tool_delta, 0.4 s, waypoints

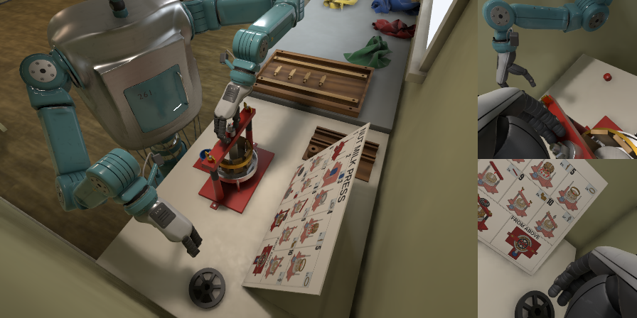R -156 550 215, 0 100 0, 80 0 -61, 33, tips 15 23 125, 21 71 125, 4 71 125. L -55 491 497, 1 100 1, 52 -1 85, 40, tips 15 -19 124, 21 -74 126, 4 -74 125. Base. Camera 1482, -5 78 63, 100 6 0

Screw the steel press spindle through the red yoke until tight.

R500500500500500500501t500499500m500500500 L500498499501501462501t500501500i500500500m500500500 B500500500
